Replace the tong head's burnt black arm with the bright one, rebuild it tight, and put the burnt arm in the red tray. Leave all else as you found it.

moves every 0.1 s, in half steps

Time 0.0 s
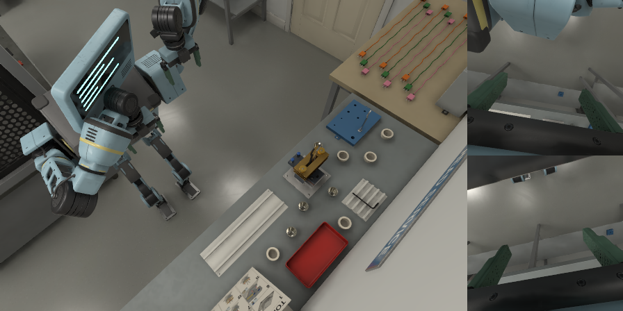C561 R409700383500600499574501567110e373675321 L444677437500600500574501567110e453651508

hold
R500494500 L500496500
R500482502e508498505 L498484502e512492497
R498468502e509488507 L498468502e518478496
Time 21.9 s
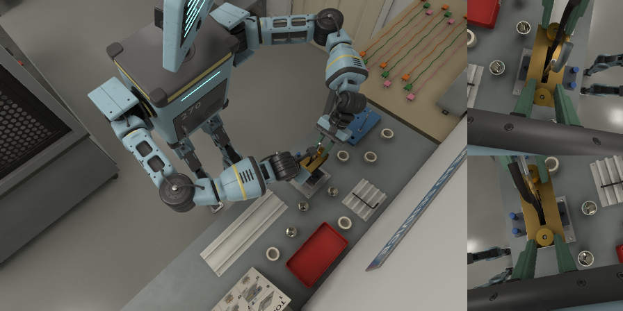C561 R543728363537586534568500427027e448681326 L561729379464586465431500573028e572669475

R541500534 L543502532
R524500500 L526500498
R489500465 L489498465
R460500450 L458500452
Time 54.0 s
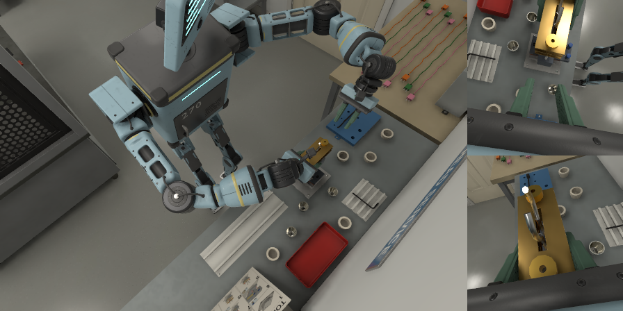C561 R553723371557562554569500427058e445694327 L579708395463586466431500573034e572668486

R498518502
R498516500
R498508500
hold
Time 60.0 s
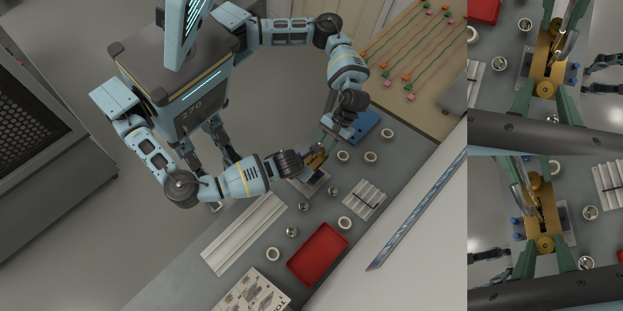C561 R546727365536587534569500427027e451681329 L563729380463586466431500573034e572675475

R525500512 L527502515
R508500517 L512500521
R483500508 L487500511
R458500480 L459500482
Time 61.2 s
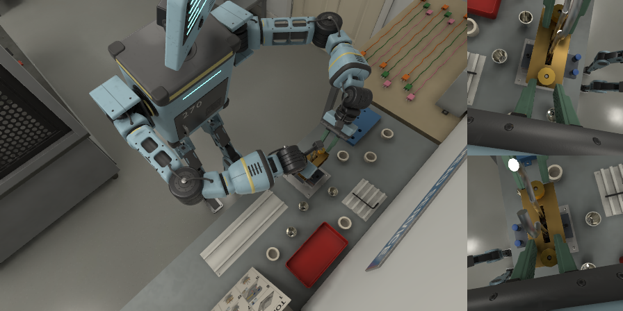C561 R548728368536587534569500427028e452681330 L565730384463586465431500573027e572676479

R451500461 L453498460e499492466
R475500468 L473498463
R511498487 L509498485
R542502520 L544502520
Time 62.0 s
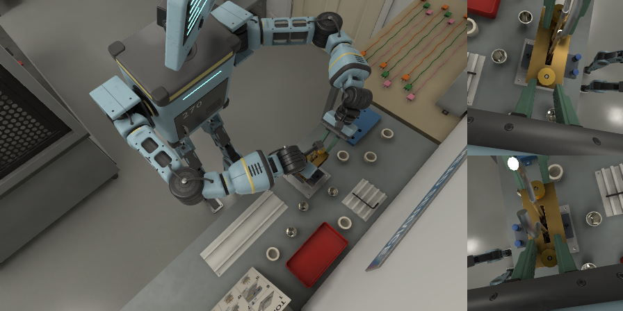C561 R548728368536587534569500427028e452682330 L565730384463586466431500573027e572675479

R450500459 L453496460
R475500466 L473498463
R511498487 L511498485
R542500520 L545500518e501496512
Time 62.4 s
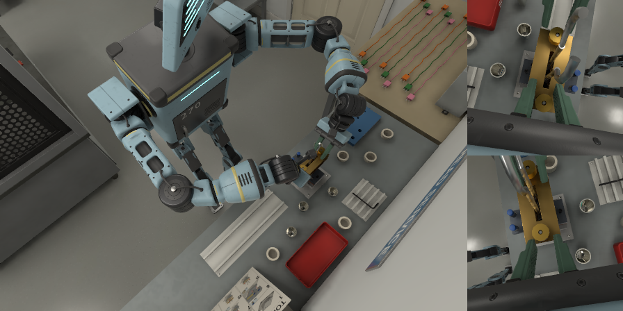C561 R543728361536587535569500427028e448682327 L560729377463587466432500573028e572676472

R547502540 L549502541
R525502536 L529502539
R489500515e487490489 L491502515
R456500480 L456500480
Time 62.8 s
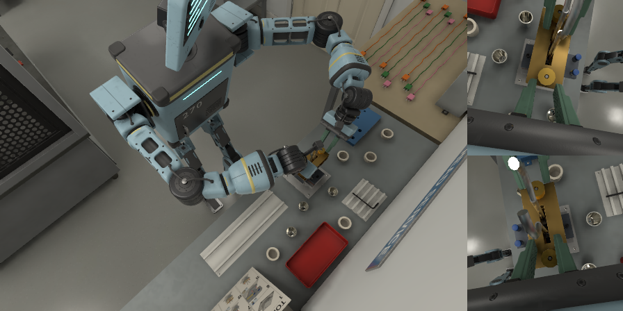C561 R548728368537587534569500427028e452681330 L566730384463586465431500573027e572675479

R450500459 L451498461
R473500465 L473498461
R511498487 L511498485
R544500520 L544500520
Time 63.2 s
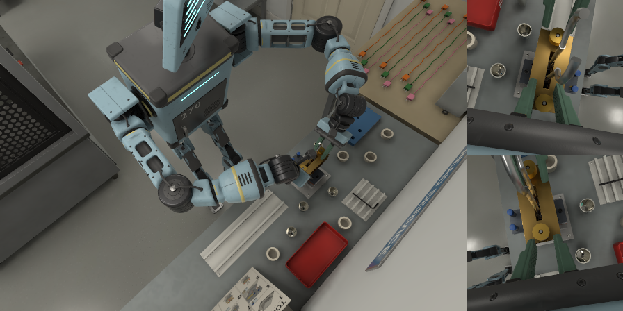C561 R543728361536587534569500427028e448681326 L561729377463587466432500573028e572675472

R547502540 L549502541
R523500532 L529502539
R489502513 L491502515
R458502480 L458500480e499492488
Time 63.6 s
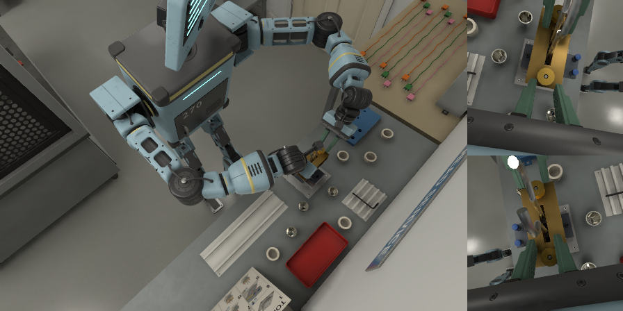C561 R548728368536587534569500427028e452681330 L566730384463586465431500572028e572676479

R451500461 L453498460e499492466
R475500466 L473498463
R503500484 L506500482
R521498512 L523500512
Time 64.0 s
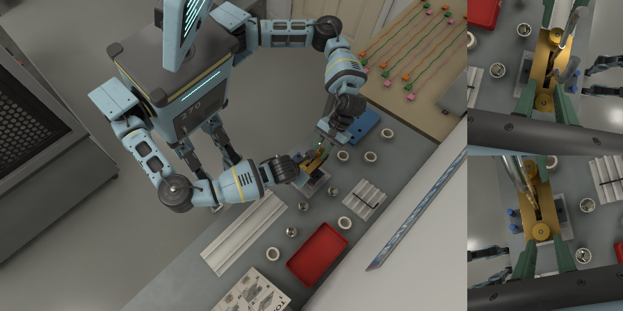C561 R543728361537586534569500427027e447682326 L560729377464587466431500573027e572675472

R520502526 L520504526
R513500515 L516502520
hold
R498500500
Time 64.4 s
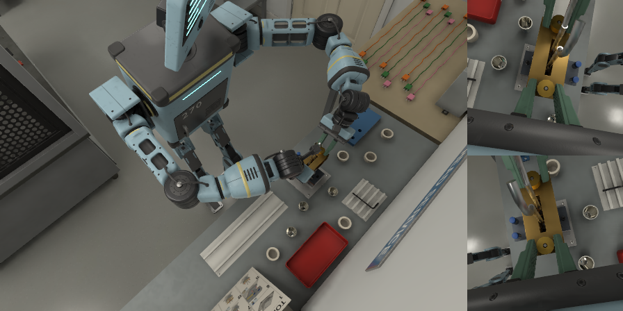C561 R546728364536587534569500427027e450681328 L563730380463586466431500573027e572675476

hold
hold
hold
hold
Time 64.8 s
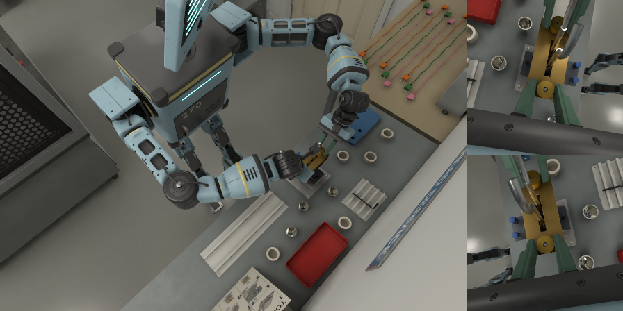C561 R545728364536587534569500427027e450681328 L563730380463586466431500573027e572675475

R500502500 L500502500
hold
R502500500 L502500502
hold
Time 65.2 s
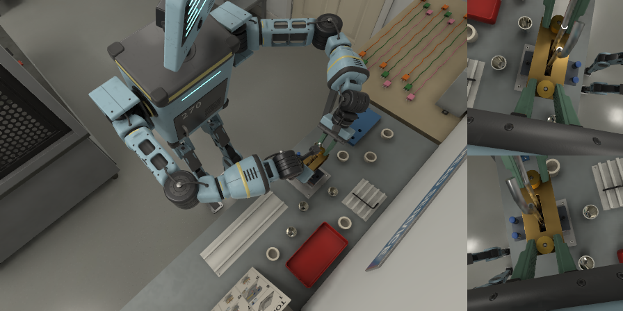C561 R545728364536587534569500427027e450682328 L563730380463586466431500573027e572675476

hold
R514500505 L514500503
R529500511 L529500511
R518500518 L520502518
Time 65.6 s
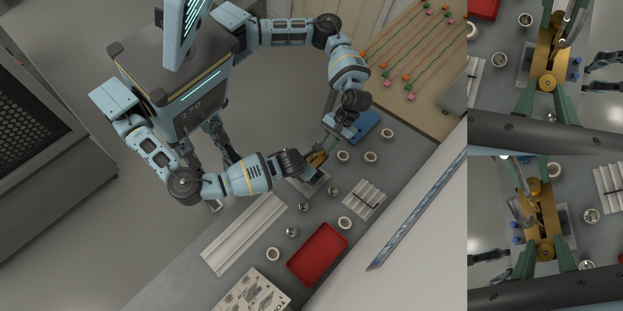C561 R548728367536587535569500428027e453682330 L566730383463587466432499573027e572676476

R498500518 L500500518
R470504495 L468502495
R451500465 L451500467
R459502460 L460498458
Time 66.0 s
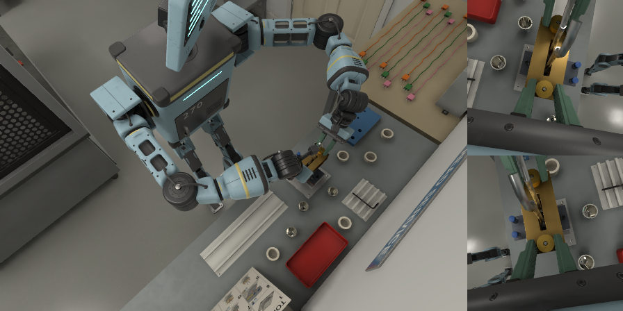C561 R543728363537587534568499427027e449681327 L561730379464587465431500572028e572675476

R490500473 L489498469
R528500503 L528498501e499496494
R549502535 L551502535e502496524
R539502540 L544504542
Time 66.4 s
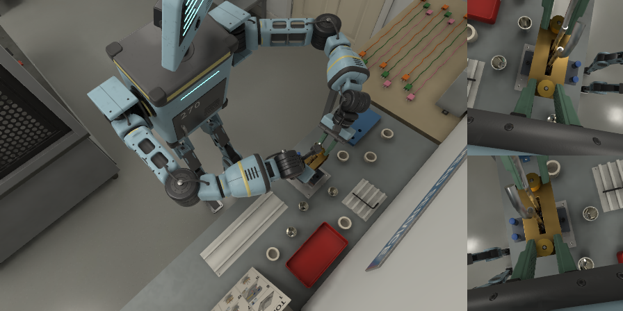C561 R546728365536587535569500428027e452682330 L564730380463587466432499573028e572675475

R507502529 L511504529
R472500497 L470500497
R449498463 L449498467
R459500460 L460496458
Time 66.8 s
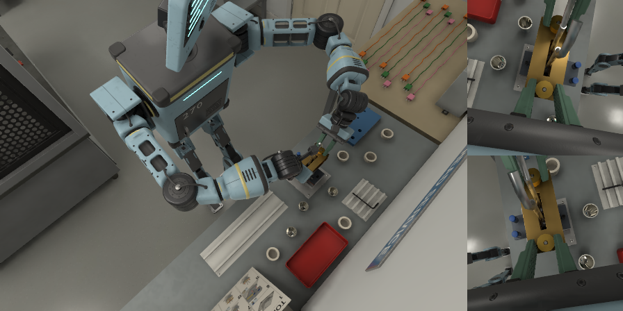C561 R543728363537587534568499427027e449682327 L561730379464587465431500572028e572675476

R492500473 L491498469
R528500503 L528500503
R549502535 L551502535
R539500540 L544504542
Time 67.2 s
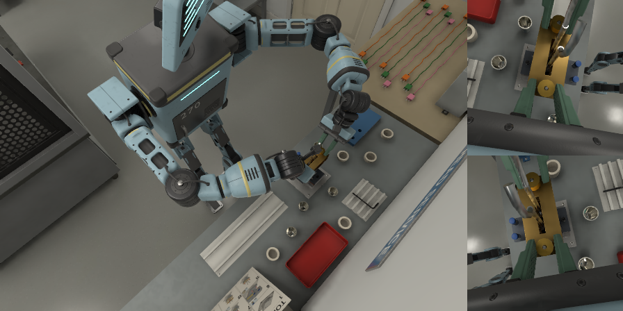C561 R548728366536587535569501428027e452682330 L565730382463586466432499573028e572676475

R507502529e504490502 L511502529
R470502495 L472502497
R449498465 L449498467e498492476
R459502460 L460498458e497492462
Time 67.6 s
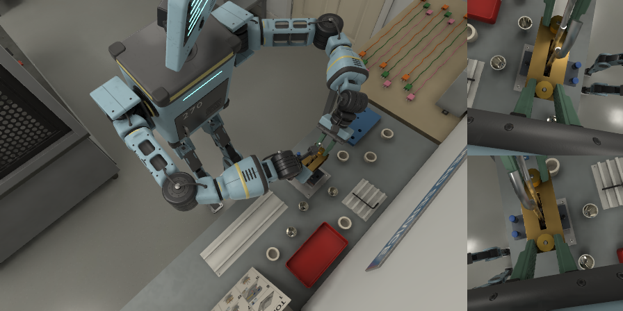C561 R545728364537587534568499427028e448681327 L563730380464586465431500572028e572675476

R492500473 L491498471
R526500502 L528500503
R545502534 L545502532
R537500538 L539502540
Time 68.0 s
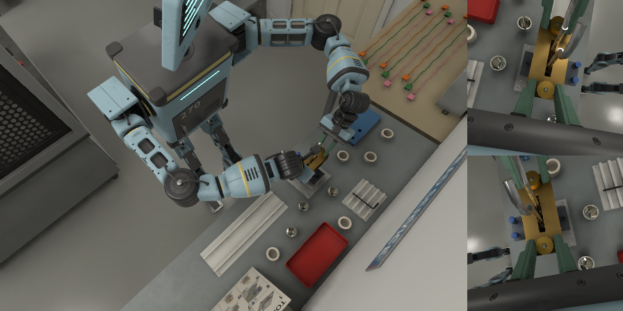C561 R547728366536587535569500428027e451681329 L565730382463586466431499573027e572675475

R510500525 L512500525
R478500498 L478500496
R459498470 L458498472
R465502467 L469498467
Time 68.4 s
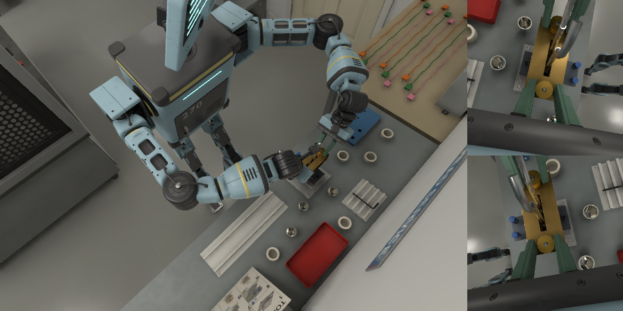C561 R544729363537587534569500427027e449681327 L562730380464587465431500572027e572675476

R490502477 L492498475
R522500502 L522500502
R542500528 L542502528
R531500531 L537502536
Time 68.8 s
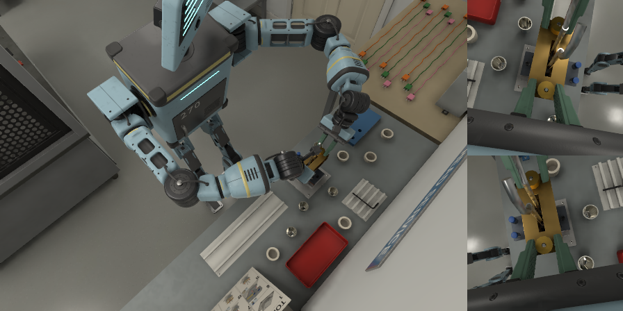C561 R547728365536587535569500428027e451681329 L564730381463586466432499573027e572676475

R510502527 L512502527
R480502500 L478502500e502492504
R458498472 L458500472
R467498467 L467498465
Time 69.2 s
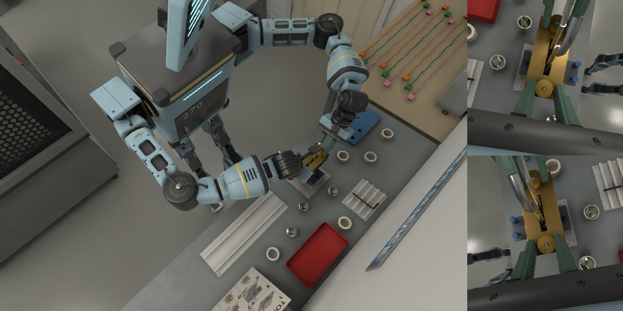C561 R544729364537586535569500427027e449682327 L562730380463586465431500573027e572675476

R490498475 L490498473
R520498500 L522500502
R540502528 L542502528
R533502533 L535502533
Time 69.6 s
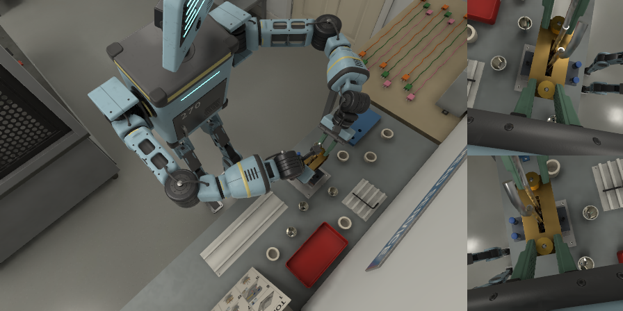C561 R547728365536587535569500428027e451682329 L564730381463586466432499573027e572676475

R508502525 L510500525
R478500498 L480498500
R458498472 L460498472
R467498467 L467498467
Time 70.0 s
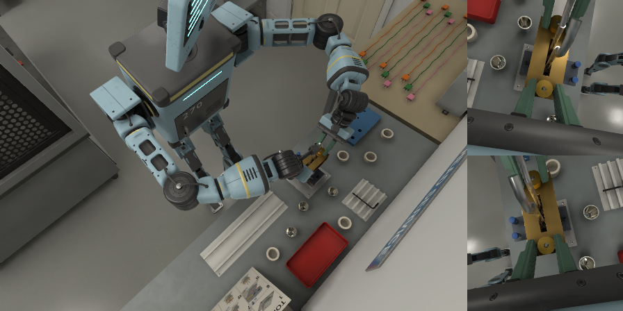C561 R544729364537586534569499427027e449682327 L562730380464587465431500573027e572675476

R488498473 L490500473
R509498495 L510500497
R516502518 L518502518
R516502520 L516502520
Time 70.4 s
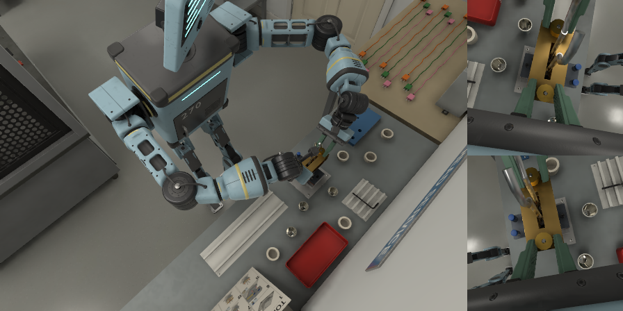C561 R545728364536587535569500427027e449682327 L563730380463587466431500573027e572676475

hold
hold
hold
hold
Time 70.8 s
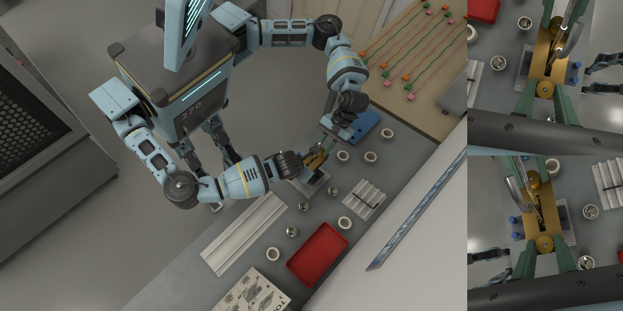C561 R545729364536587534569500427027e450682328 L563730380463586466431500573027e572676476

hold
R498500502500484500500 L502502500500484500500
R498502500500474500492 L502502500500474500491e500490520
R498502500500496500500 L502500502500494500500
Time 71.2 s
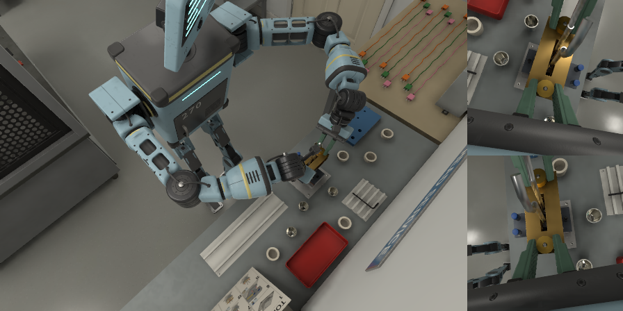C561 R545729364533587538576500435024e451683329 L563731381467587462424500565024e572675478

R500502500500524500500 L502498500500522500500
R500500498500536500500e485482487 L500498500500536500500
R500500498500538500493 L500500498498538500493
R500500500500538500504 L500500498498540500504
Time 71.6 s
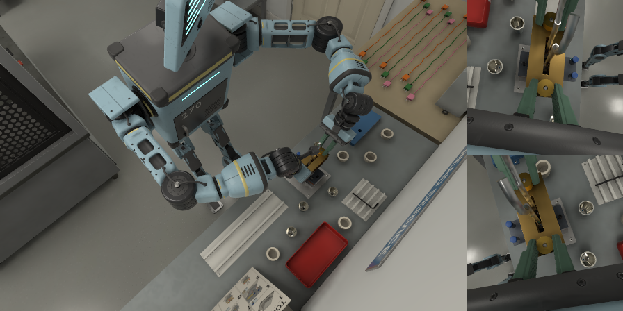C561 R546729364542587528557499418023e449680327 L563731381458586472443499582023e572676473

R500500500502540500500 L500500500498540500500
R498500500502542500500 L500500500498540500500
R498500500500542500500 L500500500500542498500
R500500500500540502500 L500500500500542498500
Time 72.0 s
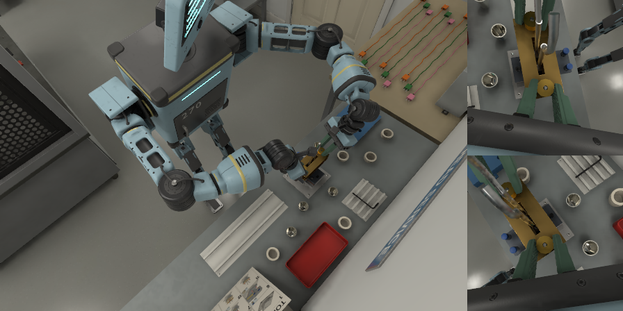C561 R546729364548586515531499405024e448676326 L563730381452586485469499595023e571677465

R500500500502540502500 L500500500498542500500
R500498500502540500500 L500500500498542500500
R500498502500536500500 L500500500500538498500
R500498502500524500500 L498500500500524498500
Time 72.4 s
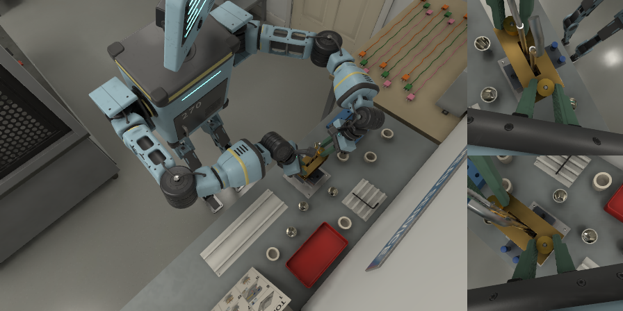C561 R546729364550587501504500400024e449674327 L563730381450586498496499600024e569678457

hold
hold
hold
R500498502500514500500 L500500500500516500500
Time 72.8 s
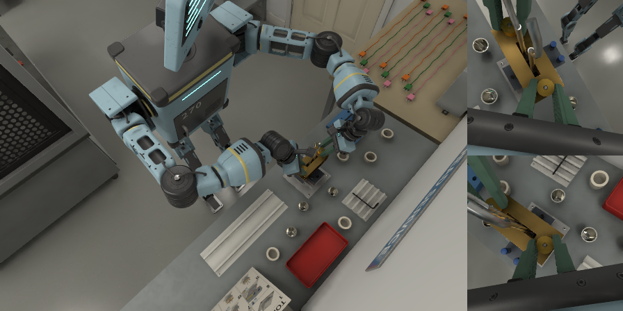C561 R546729364550586500500500400024e450673327 L563730381450586500498499600024e569678456

R500498502500528500500 L500500500500530500500
R500498502500532500500e515486513 L500500500498534500500e487492465
R500498502500530500500 L500500500498532500500
R500498502500520500500 L500500500500520500500
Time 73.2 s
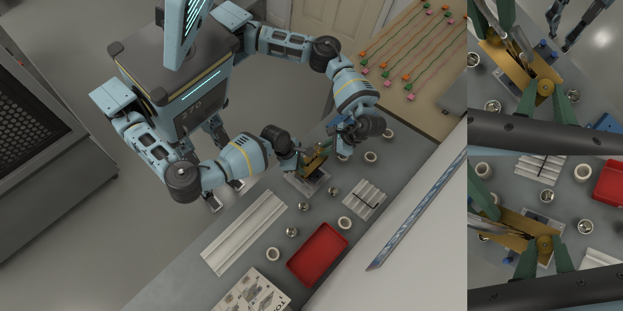C561 R546729363549586488478499402023e453671330 L563730381451586511522500598024e567677449

L500500500500508500500
hold
hold
R500498504502500500515 L500500500500498500515
hold
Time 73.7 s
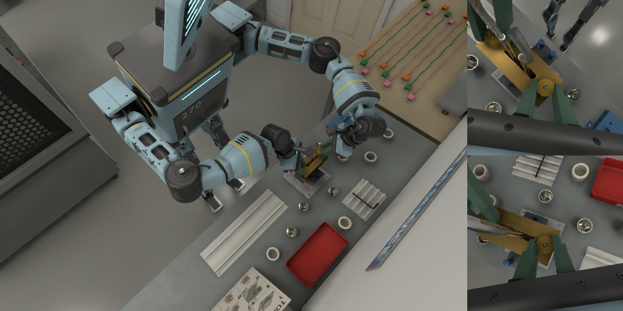C561 R546729363549586488477499403024e453671331 L563730381451586512524500597028e566677448

hold
L500500500500500500500
R498498498500498500500 L500498500500498500500
R497486494500486500500 L504486504500486500500
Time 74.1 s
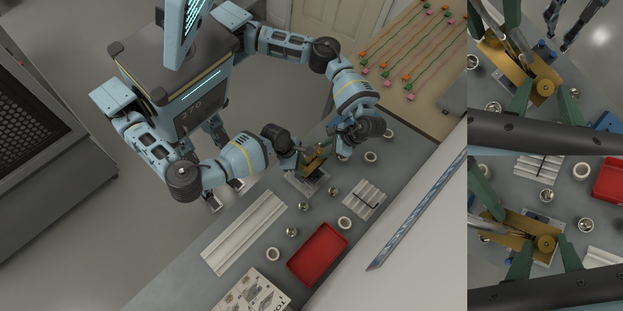C561 R545729364549587489477500403038e453671330 L563730381451586512523500597039e566677448

R493470491500472500500 L507474509500474500500
R489464491500464500504 L509466511500466500500
R485466491500462500500 L509468511500464500504
R481466488500464500500 L513472513500464500500
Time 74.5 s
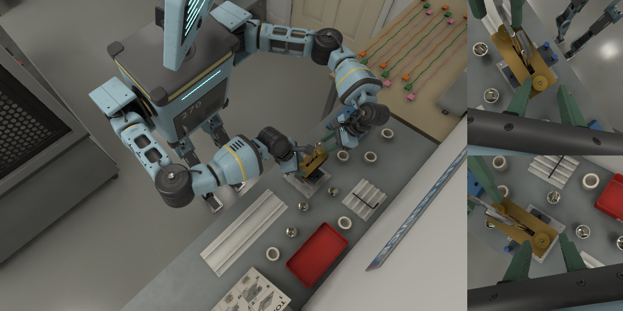C561 R543722362550586501502500400042e447669326 L565724383450586500499500600043e569674457

R473468487500466500500 L516480518500466500500
R451466485500470500500 L527492533503470494500
R429464483500474500505 L538504550507476487500
R411462480502476500500 L548516567510476481500
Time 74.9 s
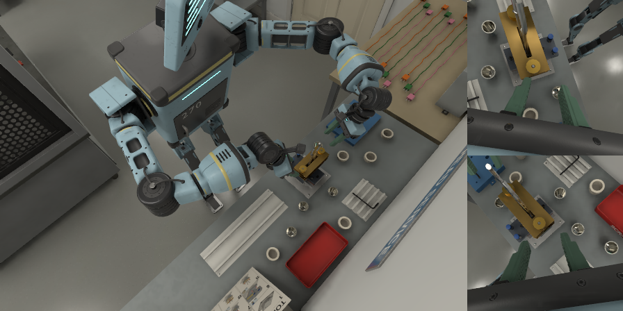C561 R533714359549586512525499403047e436667319 L571722390455589491477498597043e572672469

R402464479502476502503 L555526575510476479500e505490573
R400464479500474502500e407488467 L559530580510474479500e501490572
R399464481500474500503e402490473 L561528582512474479504
R400462479500474500500e402496479 L561528582512474479500
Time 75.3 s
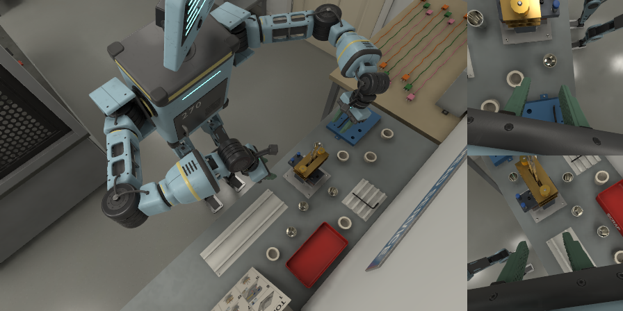C561 R511706354546586521543499410053e415665311 L584728408472596491458496590047e572671485

R398466479500474502504e403500485 L559532582512474479500
R398464479500474502500e406498493 L559528582510474477500
R400464479500474502500e410496500 L559528582510474477500
R407468481500476502500 L554526573510478481500
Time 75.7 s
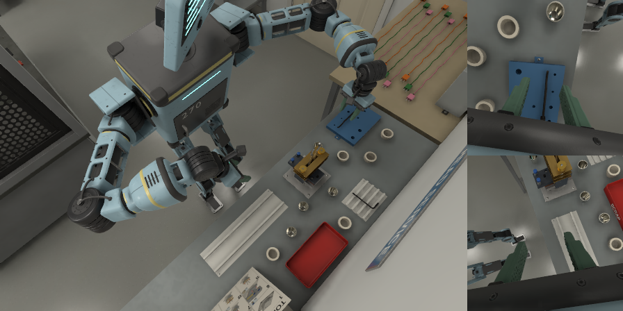C561 R489698350541586529560499420057e394665310 L597734426490599495440498580047e570671498

R421474483502480502503 L545524562509482485500
R445480487502486502500 L530514543507486489500
R468490493500492502500 L518508526505492492500
R486496497500496502500 L509504511502496496500
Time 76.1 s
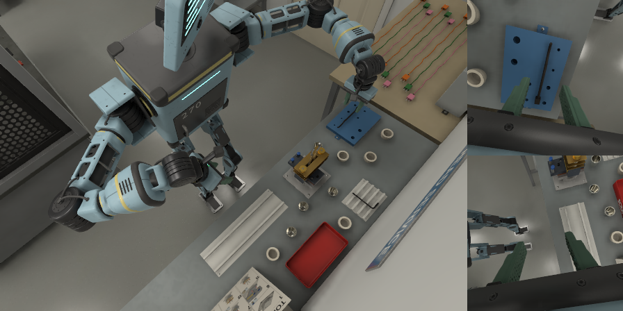C561 R476693347538586534568499427060e383665311 L604738436499600500432500573047e568672504

hold
L500500500
hold
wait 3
R500500498 L498500498
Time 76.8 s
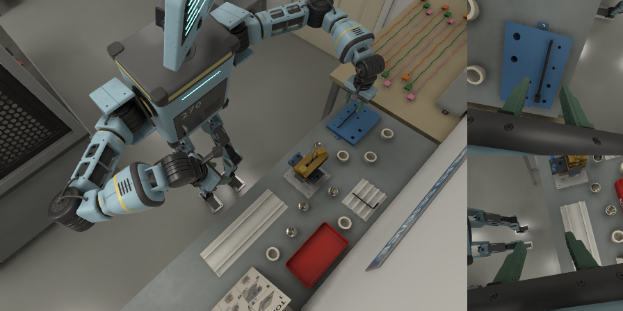C561 R476693347537586534569500427060e383665311 L604738436500600500431500573047e568673504

hold
hold
hold
L513510511500500500503
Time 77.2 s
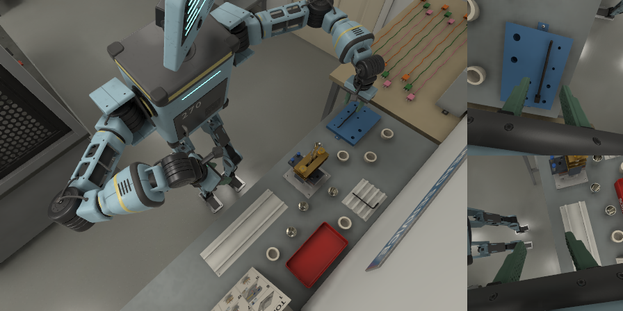C561 R476693347537586534569500427060e383665311 L604738436500600500431500573047e568673504

L526520524500500500496
L539532536
R500500500 L546538542
L550542547
